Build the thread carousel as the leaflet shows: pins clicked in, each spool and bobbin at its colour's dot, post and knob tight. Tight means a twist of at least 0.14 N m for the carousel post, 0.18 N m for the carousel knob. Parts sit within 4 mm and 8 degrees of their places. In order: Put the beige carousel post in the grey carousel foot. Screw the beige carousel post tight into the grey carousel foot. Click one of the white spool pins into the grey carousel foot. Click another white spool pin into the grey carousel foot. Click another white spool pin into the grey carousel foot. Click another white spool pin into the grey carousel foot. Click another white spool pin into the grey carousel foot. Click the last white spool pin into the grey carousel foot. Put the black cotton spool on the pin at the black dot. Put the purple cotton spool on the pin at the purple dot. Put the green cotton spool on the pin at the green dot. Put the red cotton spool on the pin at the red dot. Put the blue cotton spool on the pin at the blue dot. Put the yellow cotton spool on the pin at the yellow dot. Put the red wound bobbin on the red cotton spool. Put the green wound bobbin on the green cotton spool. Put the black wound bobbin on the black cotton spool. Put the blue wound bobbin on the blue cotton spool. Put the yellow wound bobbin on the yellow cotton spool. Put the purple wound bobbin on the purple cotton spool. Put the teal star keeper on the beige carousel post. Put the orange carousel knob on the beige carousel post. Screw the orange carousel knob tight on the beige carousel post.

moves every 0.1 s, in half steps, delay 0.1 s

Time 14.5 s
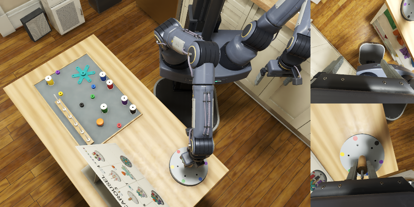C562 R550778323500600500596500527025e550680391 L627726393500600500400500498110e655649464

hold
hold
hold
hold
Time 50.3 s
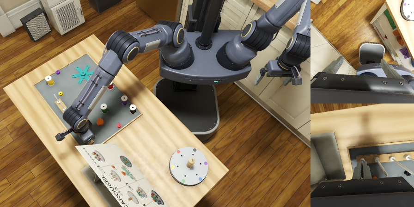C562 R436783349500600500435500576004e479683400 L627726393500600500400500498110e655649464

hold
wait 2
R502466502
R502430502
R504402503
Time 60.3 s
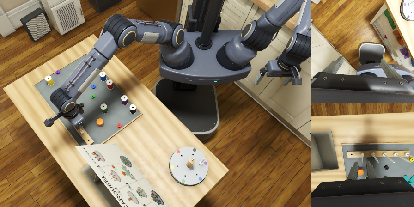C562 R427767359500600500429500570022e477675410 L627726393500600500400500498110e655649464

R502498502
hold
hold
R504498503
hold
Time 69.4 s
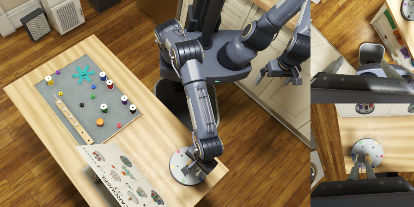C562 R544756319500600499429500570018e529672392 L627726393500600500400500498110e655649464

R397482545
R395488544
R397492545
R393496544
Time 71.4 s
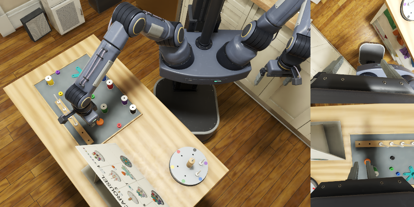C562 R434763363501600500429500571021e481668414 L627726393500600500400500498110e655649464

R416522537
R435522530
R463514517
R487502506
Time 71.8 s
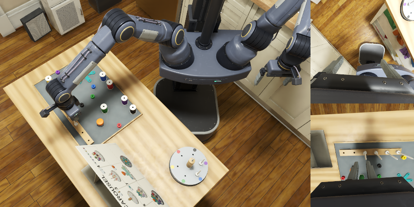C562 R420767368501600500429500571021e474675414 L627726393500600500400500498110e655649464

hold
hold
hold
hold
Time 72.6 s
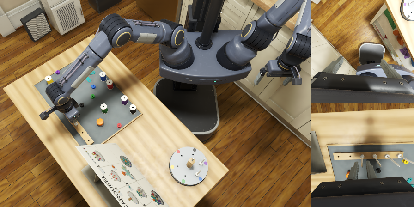C562 R420778369501600500429500571021e472679411 L627726393500600500400500498110e655649464

R502538502
hold
hold
R500496500500500500478
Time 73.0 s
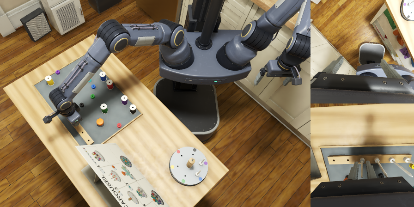C562 R420783369500600500429500571021e471682410 L627726393500600500400500498110e655649464

hold
hold
hold
hold
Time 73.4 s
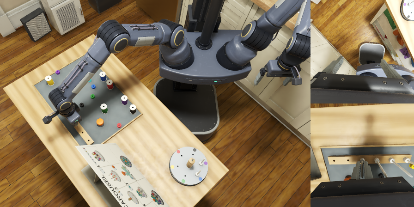C562 R420783368501600500429500571004e470682410 L627726393500600500400500498110e655649464

hold
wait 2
R502468502
R506442503
R518442498498500502500
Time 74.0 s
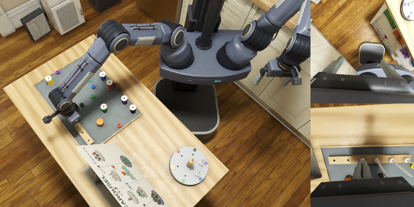C562 R420780368500600500429500571004e472679411 L627726393500600500400500498110e655649464

R539464493
R569482483
R596490477
R606494476
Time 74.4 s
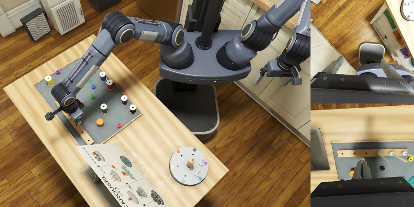C562 R430773366500600499429500571004e479671412 L627726393500600500400500498110e655649464

R608496476
R608498476
R608498474
R610498474
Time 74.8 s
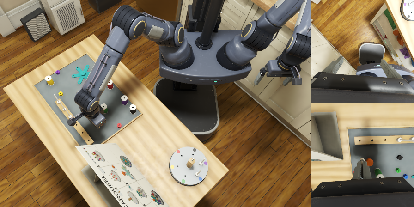C562 R452773361500600499429500571004e488665412 L627726393500600500400500498110e655649464

R610498474
R608498476
R608500474
R608500474
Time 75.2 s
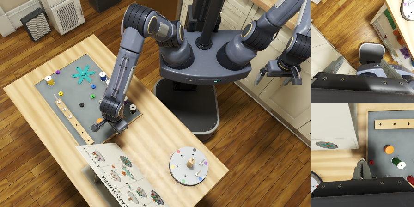C562 R478773354500600500429500571004e497662410 L627726393500600500400500498110e655649464

R606500474
R606502476
R608502474
R608502474
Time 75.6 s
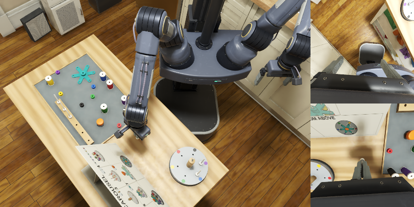C562 R501773349500600500429500571004e507661406 L627726393500600500400500498110e655649464

R606500474
R606502476
R608502474
R606502474
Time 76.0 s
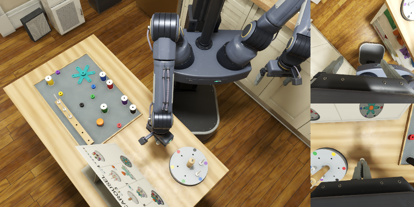C562 R520774344500600500429500571004e519663402 L627726393500600500400500498110e655649464

R608502474
R604504476
R602506475
R591508480
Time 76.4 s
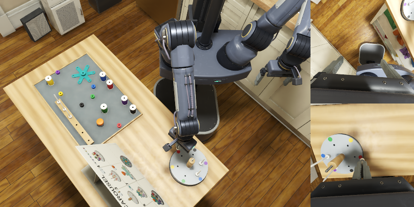C562 R543775338500600500429500571004e532667397 L627726393500600500400500498110e655649464

R569510485
R537508493
R510502497
R500498500
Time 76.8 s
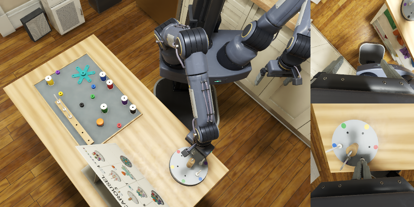C562 R555777335500600500429500571004e537670395 L627726393500600500400500498110e655649464

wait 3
R498498502
R496498501
hold
hold
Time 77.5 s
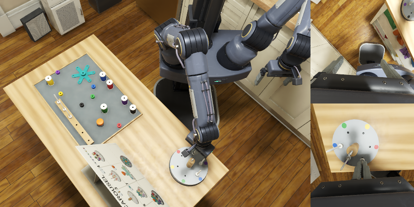C562 R555777335500600500429500571004e537670395 L627726393500600500400500498110e655649464

hold
R500506502
R502512502
R500516502
R500514502
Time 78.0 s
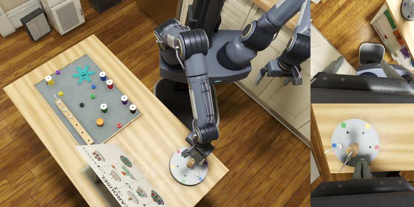C562 R555779335500600500429500571004e537671394 L627726393500600500400500498110e655649464

R500516502
R500518502
R498520502
R498522502
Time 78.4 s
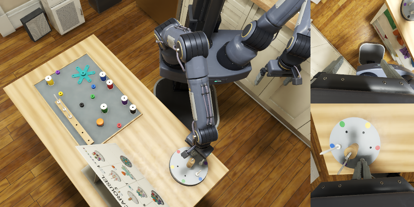C562 R555782335500600499429500571004e538673393 L627726393500600500400500498110e655649464

R498520502
hold
hold
R498504502
R498496502
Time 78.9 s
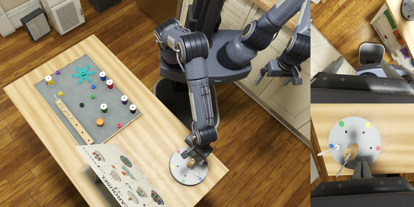C562 R555783335500600500429500571004e538673393 L627726393500600500400500498110e655649464

R498494502500500500500
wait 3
R500494502500500500515
R500494502500500500514
hold
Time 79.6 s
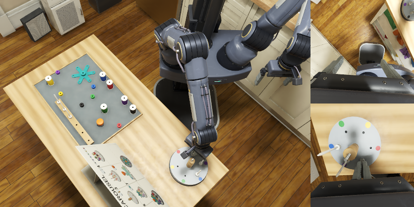C562 R555783335500600500429500571004e538673393 L627726393500600500400500498110e655649464

hold
hold
hold
R498494502
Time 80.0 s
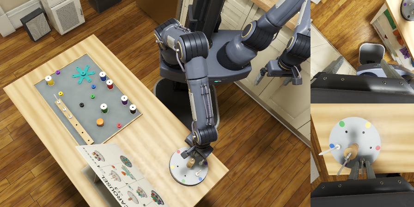C562 R555782335500600500429500571018e538673393 L627726393500600500400500498110e655649464

R498466502
R498436502
R494416503
R481418508
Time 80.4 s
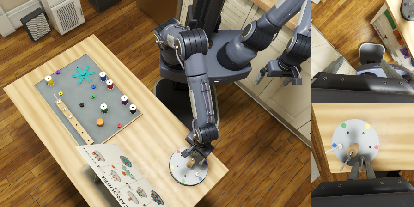C562 R555773335500600500429500571018e536668398 L627726393500600500400500498110e655649464

R449432517
R418448527500500500504
R397466533
R393478534
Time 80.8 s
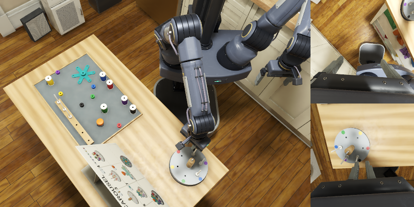C562 R543760339500600499429501571018e526660406 L627726393500600500400500498110e655649464

R391486534
R391490534
R392494536
R392496536
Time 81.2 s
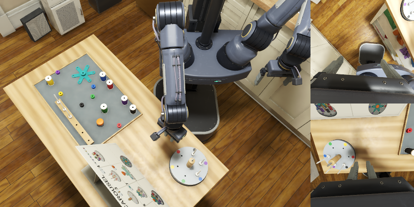C562 R520757346500600499429501571022e514656413 L627726393500600500400500498110e655649464

R393498534
R391500534
R392502536
R393502534
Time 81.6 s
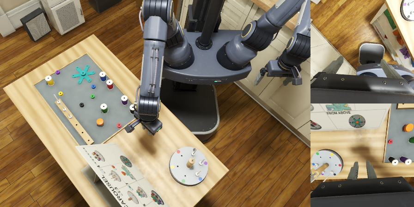C562 R497757352500600500429501571022e505655418 L627726393500600500400500498110e655649464

R393504534
R393506534
R392506536
R395506534
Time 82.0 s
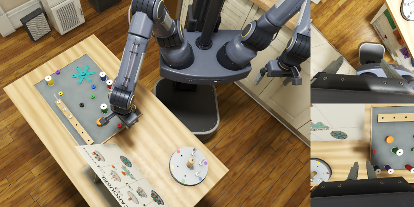C562 R472759360501600500429501571022e497656420 L627726393500600500400500498110e655649464

R393506534
R393508532
R391510534
R395510534
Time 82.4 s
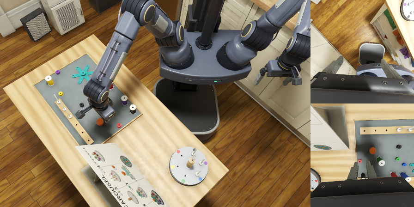C562 R452760366501600500429501571022e489660419 L627726393500600500400500498110e655649464

R394512536
R395512534
R395514534
R399514533
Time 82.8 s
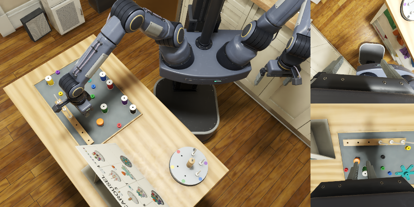C562 R429763373501600500429501571022e479668417 L627726393500600500400500498110e655649464

R411516528
R430516523
R462510513
hold
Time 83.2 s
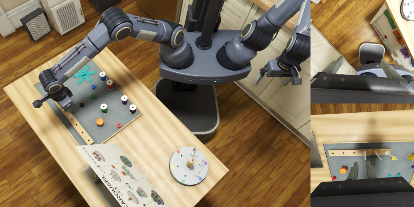C562 R412767378501600500429501571022e472675416 L627726393500600500400500498110e655649464

hold
hold
hold
hold
hold
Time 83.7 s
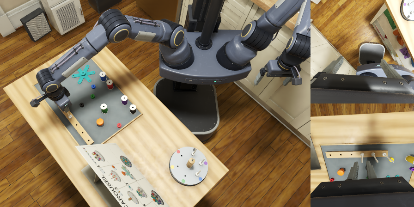C562 R411767378500600500429500571022e472675416 L627726393500600500400500498110e655649464

R504496501
hold
R504498503
hold
hold
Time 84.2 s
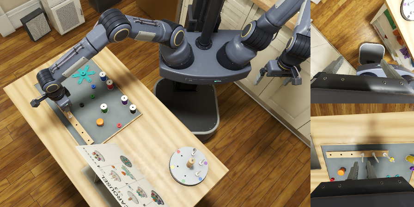C562 R412767378500600500429500571022e472675416 L627726393500600500400500498110e655649464

R502534502
R500568502
R502580502
R500564502
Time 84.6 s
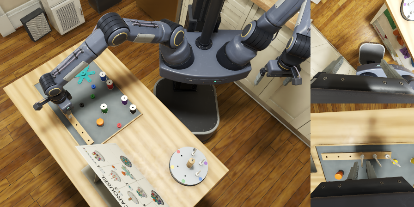C562 R411778378500600500429500571022e469680413 L627726393500600500400500498110e655649464

R502538502
R502512502
hold
R502498502500502500478
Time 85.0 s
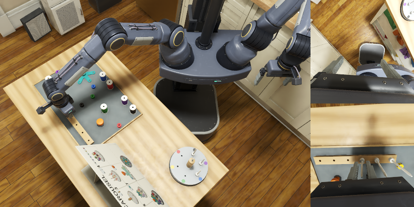C562 R411783378500600500429500571022e468682412 L627726393500600500400500498110e655649464

hold
hold
R502496500
hold
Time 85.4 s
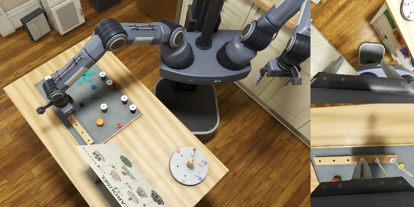C562 R411783378500600500430500571004e468683412 L627726393500600500400500498110e655649464

hold
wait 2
R502468502
R504440501
R517432494
